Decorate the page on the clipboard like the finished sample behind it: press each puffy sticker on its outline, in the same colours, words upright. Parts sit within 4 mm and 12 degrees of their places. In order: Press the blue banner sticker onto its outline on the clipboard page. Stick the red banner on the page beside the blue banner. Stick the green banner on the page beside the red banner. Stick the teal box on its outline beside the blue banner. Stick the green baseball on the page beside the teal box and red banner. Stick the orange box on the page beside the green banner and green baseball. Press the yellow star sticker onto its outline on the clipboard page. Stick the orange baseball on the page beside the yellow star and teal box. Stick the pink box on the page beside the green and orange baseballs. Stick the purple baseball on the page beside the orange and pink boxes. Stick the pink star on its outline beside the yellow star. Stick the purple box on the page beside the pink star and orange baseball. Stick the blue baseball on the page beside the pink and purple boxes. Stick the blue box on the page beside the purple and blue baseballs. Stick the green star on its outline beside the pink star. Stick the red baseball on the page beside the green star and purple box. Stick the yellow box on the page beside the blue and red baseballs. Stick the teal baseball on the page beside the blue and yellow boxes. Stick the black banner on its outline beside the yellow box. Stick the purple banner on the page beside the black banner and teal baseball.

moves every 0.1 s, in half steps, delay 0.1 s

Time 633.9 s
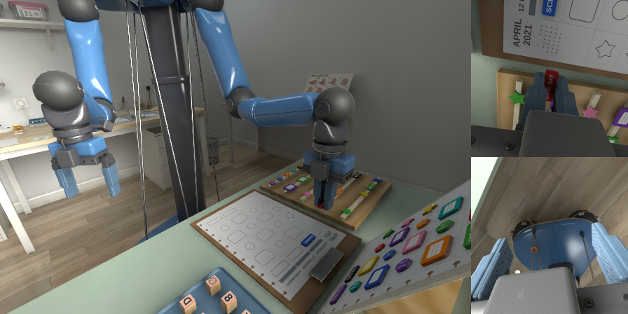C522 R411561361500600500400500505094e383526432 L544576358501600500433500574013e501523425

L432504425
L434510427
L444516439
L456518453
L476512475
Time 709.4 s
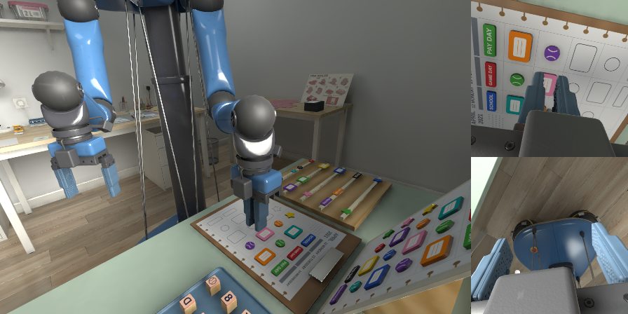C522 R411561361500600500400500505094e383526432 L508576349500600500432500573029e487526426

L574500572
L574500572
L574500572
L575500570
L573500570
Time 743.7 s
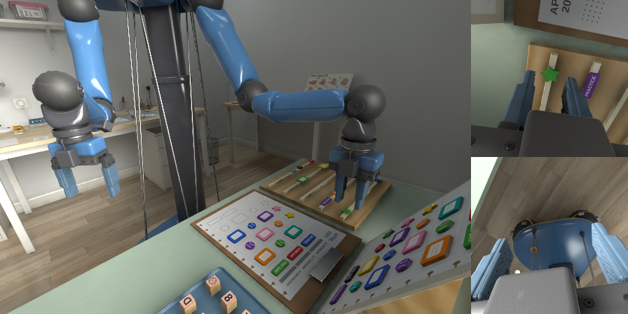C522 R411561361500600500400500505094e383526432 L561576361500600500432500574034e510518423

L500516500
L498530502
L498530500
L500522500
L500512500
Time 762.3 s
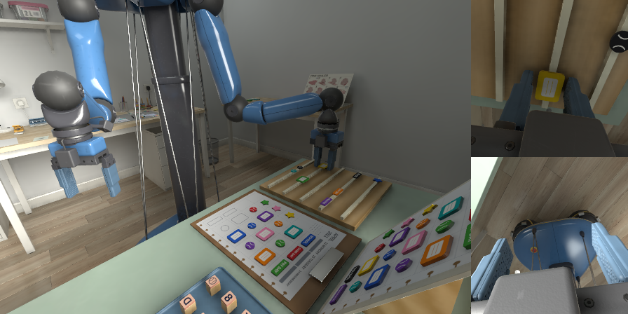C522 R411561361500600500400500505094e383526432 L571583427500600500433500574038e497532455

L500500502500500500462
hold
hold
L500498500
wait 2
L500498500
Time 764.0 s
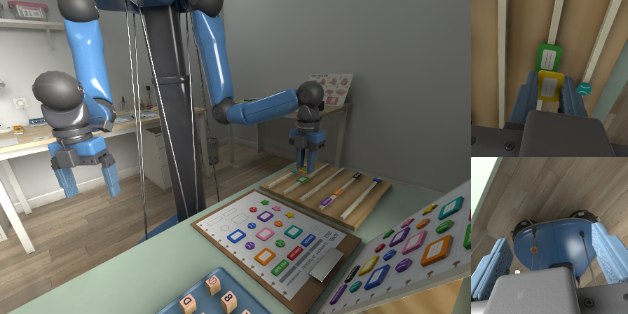C522 R411561361500600500400500505094e383526432 L547576407501600501433500574027e486534456

L417500432
L417500430
L415500430
L415500430
L415500430
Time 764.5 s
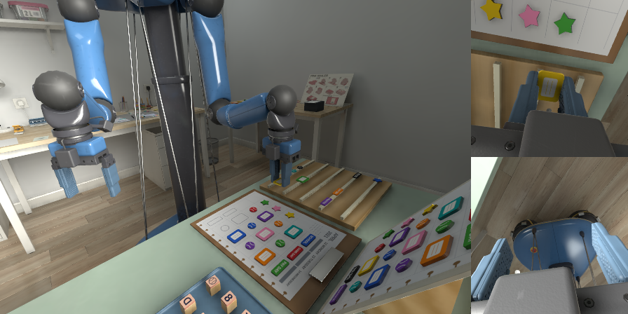C522 R411561361500600500400500505094e383526432 L521576386501600501433500574027e482534454

L417500430
L417504428
L419510431
L429518441
L447522454
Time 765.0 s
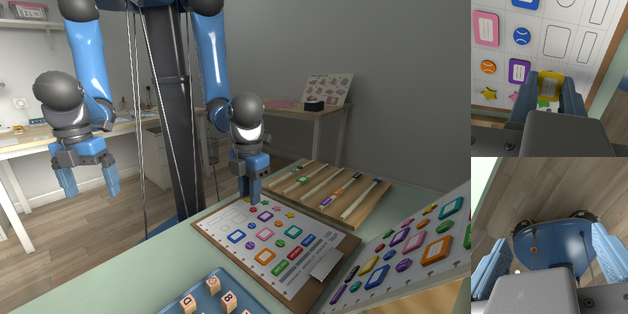C522 R411561361500600500400500505094e383526432 L499578368501600501433500574027e481533445

L472514475
L491504492
hold
hold
hold
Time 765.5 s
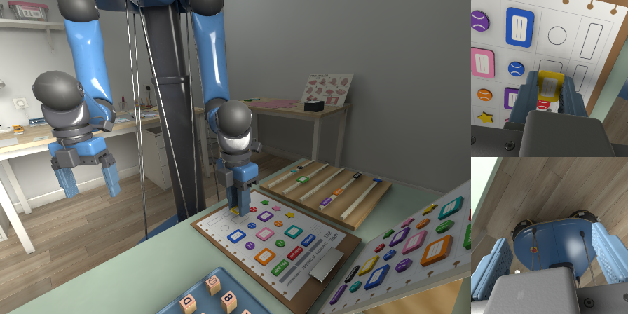C522 R411561361500600500400500505094e383526432 L495580365500600500432500574027e481532443

hold
L500518500
L500534500
L500528500
L500514500500500500510
L500506500500500500508
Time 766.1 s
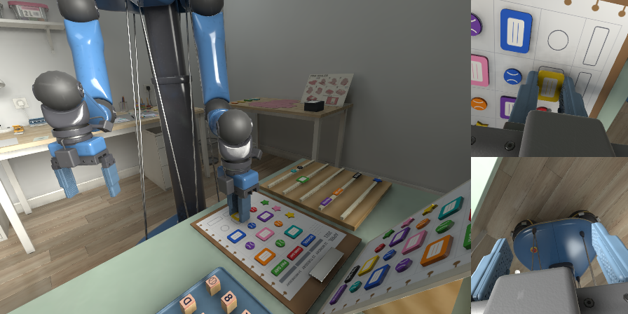C522 R411561361500600500400500505094e383526432 L495586365500600501433500574027e481532443

hold
hold
hold
hold
L500498500
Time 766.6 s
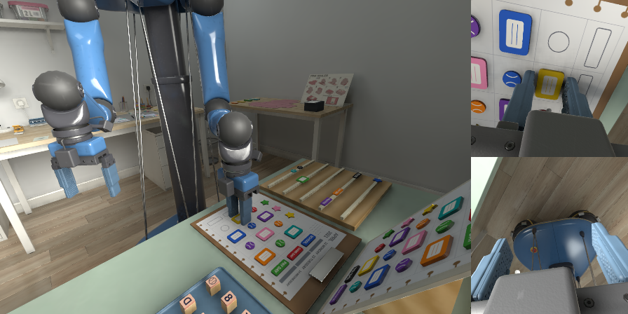C522 R411561361500600500400500505094e383526432 L496586365500600501432500574035e481532443

L500494500
L500492500
L500494500
L500496500
hold
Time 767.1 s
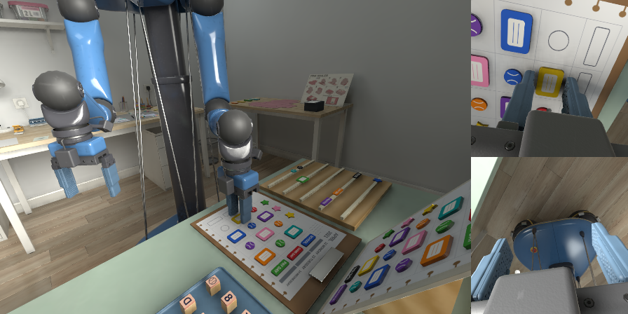C522 R411561361500600500400500505094e383526432 L496585365500600501432500574035e481532443

hold
L500500502498500500477
hold
hold
hold
hold
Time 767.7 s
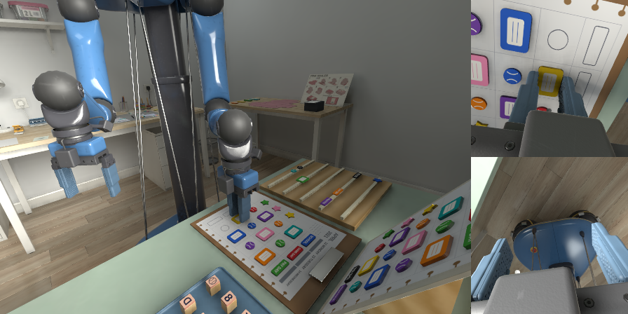C522 R411561361500600500400500505094e383526432 L495585365500600500432500574019e480532444

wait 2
L500500500
L500502500
L500504500
hold
L500502500
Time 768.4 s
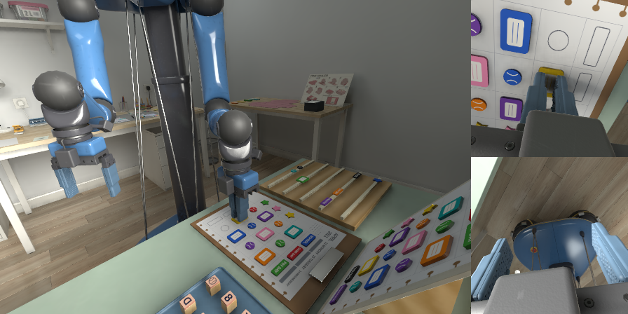C522 R411561361500600500400500505094e383526432 L496586365500600500432500574012e480532444

hold
L500504500
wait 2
L500468500
L503436505500500500518
L516448521
L535480543
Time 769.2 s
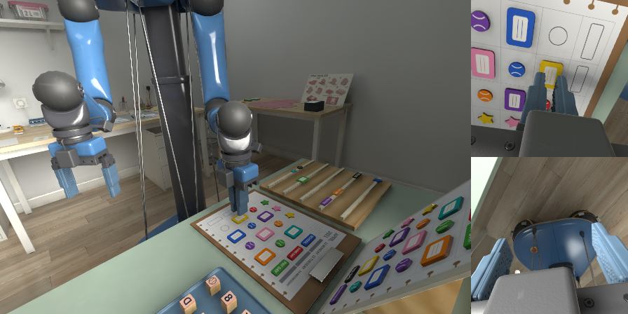C522 R411562361500600500400500505094e383526432 L496579365500600500433500574012e481532443

L554496563
L563500576
L567500579
L569500580
L569500581502500498500
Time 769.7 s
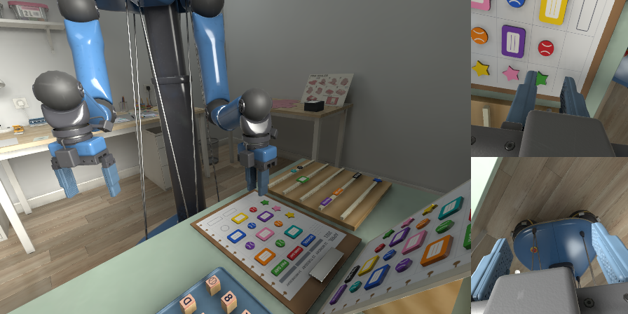C522 R411561361500600500400500505094e383526432 L510576382500600499432500574030e480534455

L569500581
L569500580
L569500581
L571500582
L567500579
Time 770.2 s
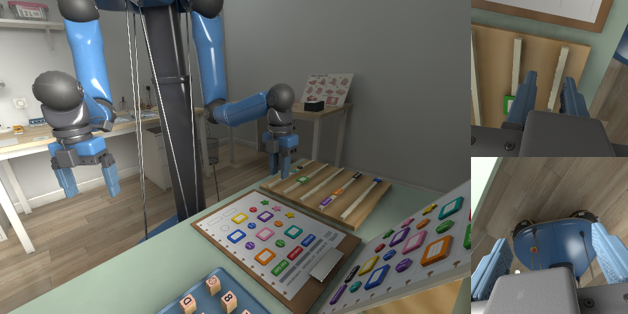C522 R411561361500600500400500505094e383526432 L529576404500600500432500574030e477535463

L559500570
L547500553
L527500529
L508500510
hold
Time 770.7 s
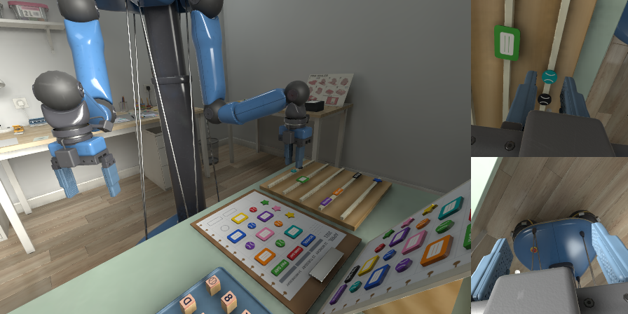C522 R411561361500600500400500505094e383526432 L543576421500600500432500574030e477535463

hold
L502516502
L502532502
L502532502
L500524500
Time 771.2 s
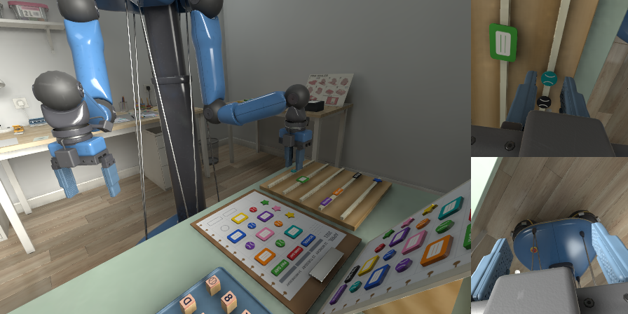C522 R411561361500600500400500505094e383526432 L543581421500600500432500574030e476535463

L500512500
hold
hold
L500498500500500500470
hold
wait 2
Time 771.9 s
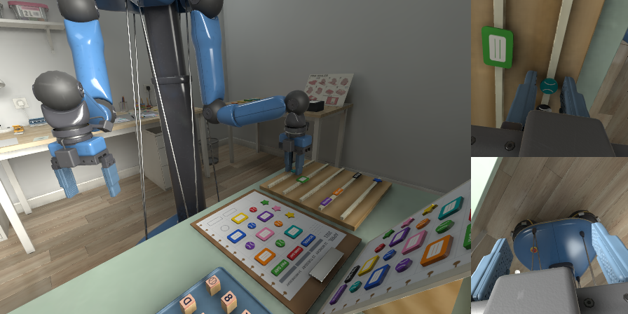C522 R411561361500600500400500505094e383526432 L543583421500600500432500574030e476535463

hold
hold
L500498500
L500488500
L496476497
L483472483
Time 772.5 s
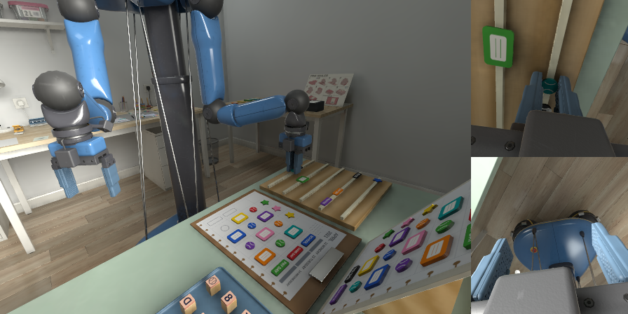C522 R411561361500600500400500505094e383526432 L543581421500600500432500574018e476535463

L466472463
L448480442
L434492425
L429498418
L427500418
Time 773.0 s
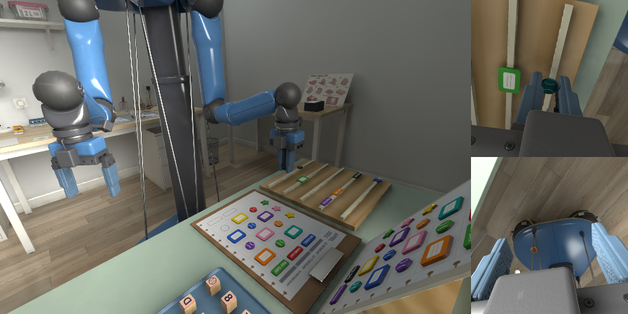C522 R411561361500600500400500505094e383526432 L532576409501600501433500574018e476535463

L427500418
L427500420
L427500418
L427500418
L427500418
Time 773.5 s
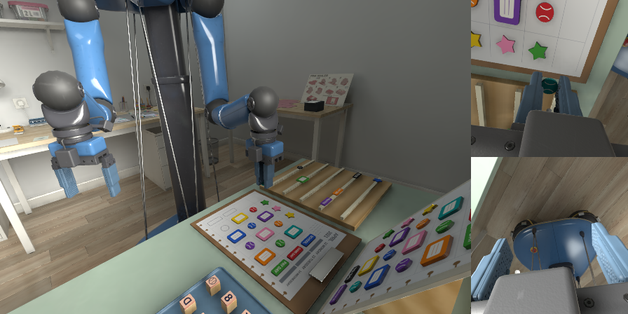C522 R411561361500600500400500505094e383526432 L512576386501600501433500574018e480534457

L427502418
L427506418
L431510420
L441516432
L455520447
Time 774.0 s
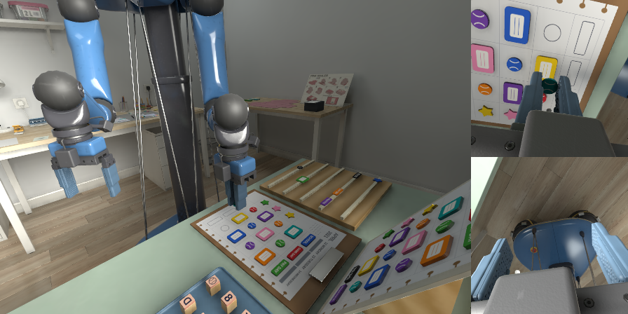C522 R411561361500600500400500505094e383526432 L491578362501600501433500574018e480531438

L475514471
hold
hold
hold
hold
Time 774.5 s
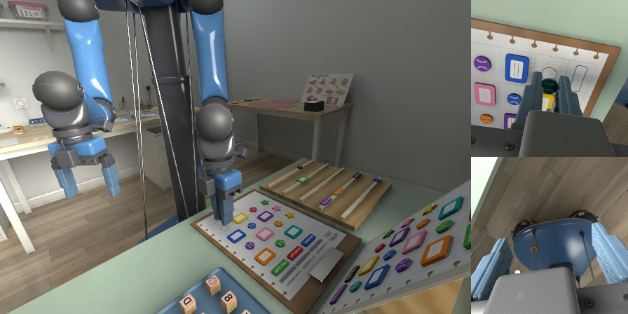C522 R411561361500600500400500505094e383526432 L486580357500600500432500574018e479530436

hold
L500520500500498500500
L502536500500496500500
L502528500
L500514500498498500510
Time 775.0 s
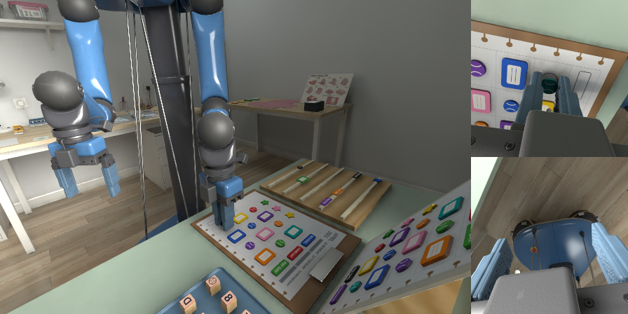C522 R411561361500600500400500505094e383526432 L486585357500600501431500573018e479530436

L500506500500500500508
L500500500500500500500
L500498500
hold
hold
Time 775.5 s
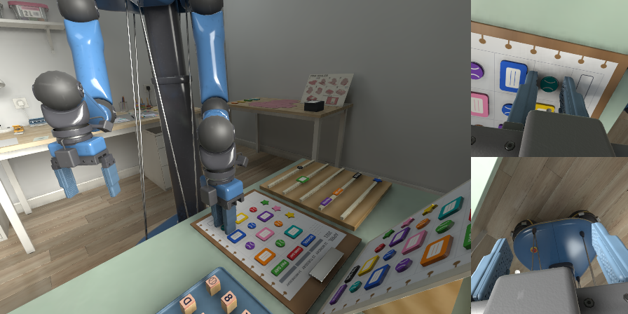C522 R411561361500600500400500505094e383526432 L486586357500600500431500572027e479531436

hold
L500496500
L500492500
L500492500
hold
hold
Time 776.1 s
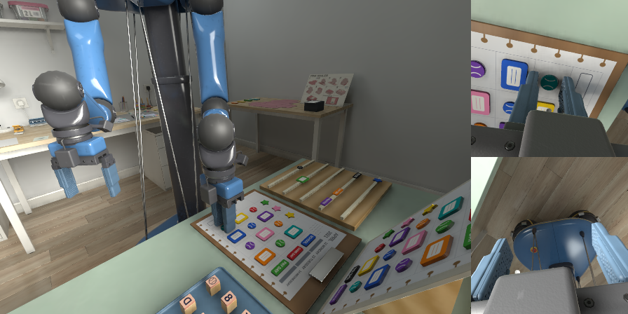C522 R411561361500600500400500505094e383526432 L486585357500600500431500572026e479531436

L498498502500500500481
hold
L500500500
hold
hold
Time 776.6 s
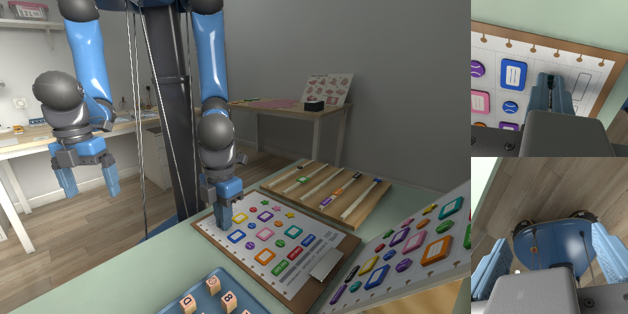C522 R411561361500600500400500505094e383526432 L486585357500600500431500572005e479531436

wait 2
L500502500
L500504500
hold
L500502500
hold
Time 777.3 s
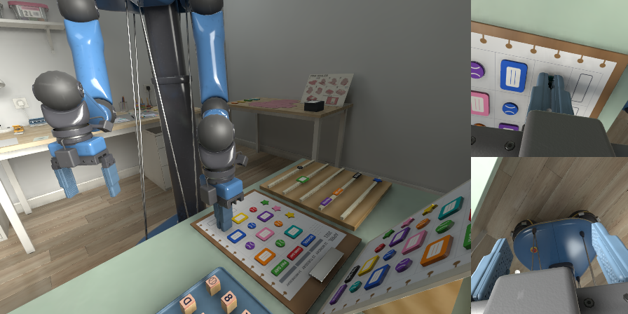C522 R411561361500600500400500505094e383526432 L486586357500600500431500572005e479530436

L500502502
L500504502
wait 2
L500468502
L504436503500500500519
L523448510
L547478523
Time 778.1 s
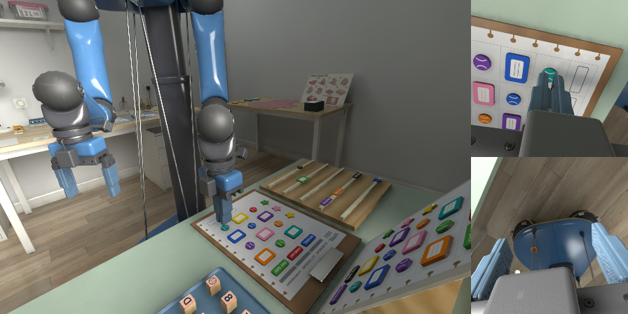C522 R411562361500600500400500505094e383526432 L487579357500600500431501572005e479531436

L571496535
L586500542
L591500545
L591500545
L591500545502502500500
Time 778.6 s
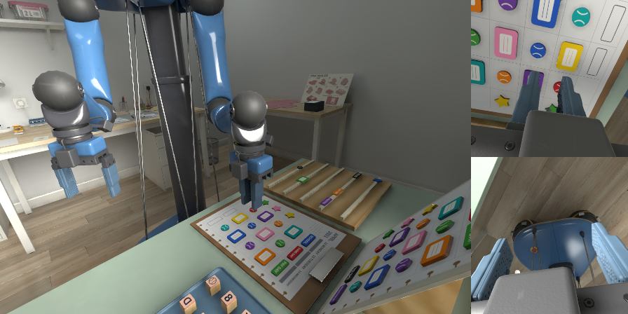C522 R411561361500600500400500505094e383526432 L506576366500600500431500572024e483532442

L591498545
L591498545
L591500545
L592500543
L592500543
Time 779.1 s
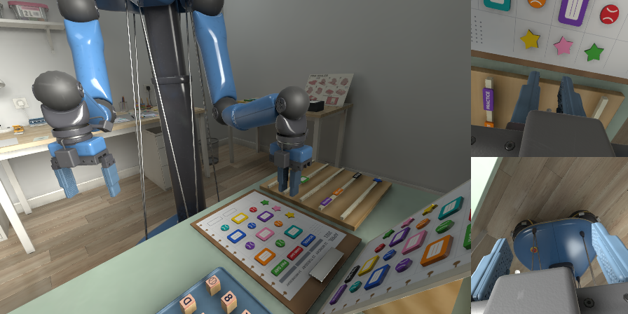C522 R411561361500600500400500505094e383526432 L534576380499600500431499573024e490532444

L589500545
L590498545500502498500
L592498543
L591500545
L591500545
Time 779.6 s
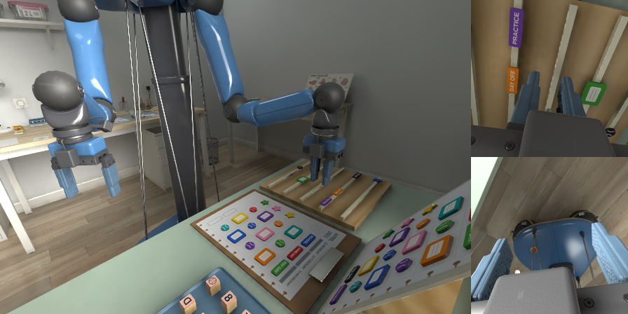C522 R411561361500600500400500505094e383526432 L557576391500600500432500573024e498530444

L592498543
L592498543
L588498544
L576500538
L560498529
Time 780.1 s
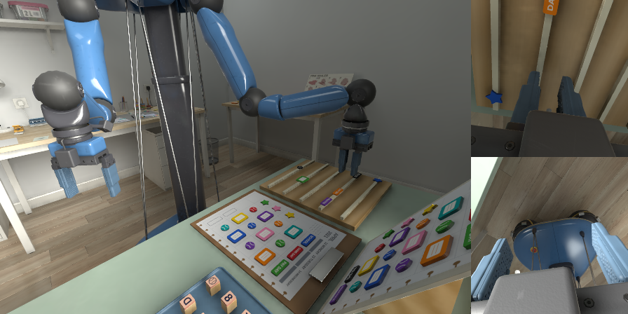C522 R411561361500600500400500505094e383526432 L584576404500600500432500573024e516523442

L534498516
hold
hold
hold
hold
